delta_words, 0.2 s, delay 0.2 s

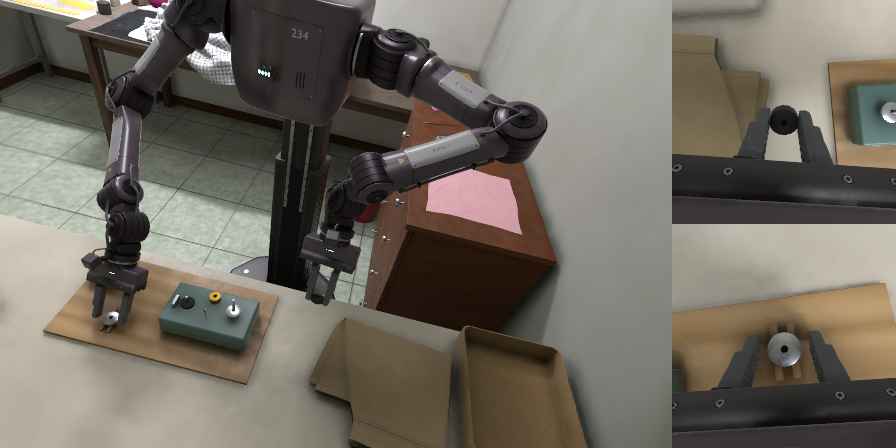R -377 808 490, -14 82 -56, -97 0 24, 49. L 72 646 480, -13 85 -51, -95 4 31, 27. Camera 840, 11 67 73, 99 -17 0

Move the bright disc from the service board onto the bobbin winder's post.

R down 1 tipaway 0 close 23 L right 0 tipaway 0 close 12
